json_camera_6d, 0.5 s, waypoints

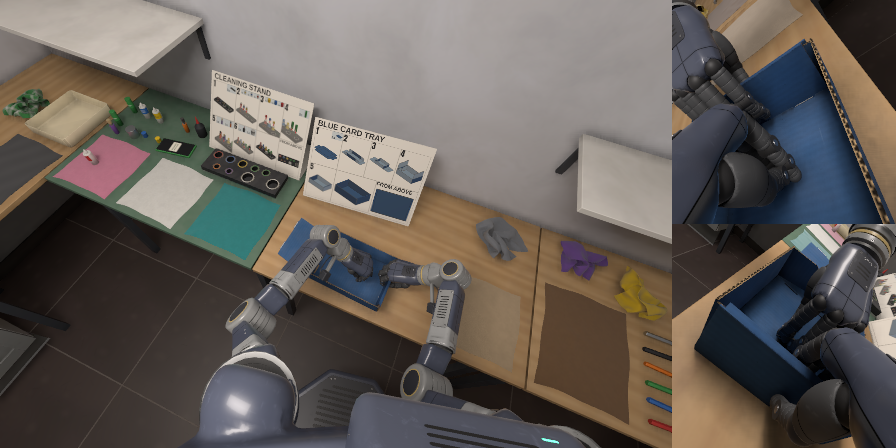R 177 199 1027, -19 45 87, -92 -39 0, 7, tips 17 44 120, 21 66 126, 4 65 125, -12 63 122, -27 63 109. L 75 180 1044, 1 51 86, -96 -24 15, 0, tips 13 -53 121, 21 -46 124, 3 -51 124, -12 -51 122, -28 -53 109. Base. Camera 1004, 5 -50 -86
{"right": {"position": [0.177, 0.199, 1.027], "rotation": [-0.341, 0.805, -0.485, -0.920, -0.391, -0.002], "gripper": 0.007, "thumb": [0.017, 0.044, 0.120], "index": [0.021, 0.066, 0.126], "middle": [0.004, 0.065, 0.125], "ring": [-0.012, 0.063, 0.122], "little": [-0.027, 0.063, 0.109]}, "left": {"position": [0.075, 0.180, 1.044], "rotation": [-0.279, 0.825, -0.491, -0.960, -0.237, 0.148], "gripper": 0.000, "thumb": [0.013, -0.053, 0.121], "index": [0.021, -0.046, 0.124], "middle": [0.003, -0.051, 0.124], "ring": [-0.012, -0.051, 0.122], "little": [-0.028, -0.053, 0.109]}, "base": [0.000, 0.000, 0.000]}

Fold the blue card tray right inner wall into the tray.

{"right": {"position": [0.182, 0.196, 1.023], "rotation": [-0.350, 0.803, -0.483, -0.917, -0.400, -0.001], "gripper": 0.000, "thumb": [0.018, 0.064, 0.110], "index": [0.020, 0.044, 0.118], "middle": [0.004, 0.053, 0.121], "ring": [-0.012, 0.057, 0.120], "little": [-0.027, 0.061, 0.108]}, "left": {"position": [0.069, 0.195, 1.066], "rotation": [-0.281, 0.820, -0.499, -0.959, -0.250, 0.130], "gripper": 0.000, "thumb": [0.019, -0.075, 0.107], "index": [0.019, -0.032, 0.117], "middle": [0.005, -0.041, 0.120], "ring": [-0.012, -0.051, 0.122], "little": [-0.028, -0.053, 0.109]}, "base": [0.000, 0.000, 0.000]}
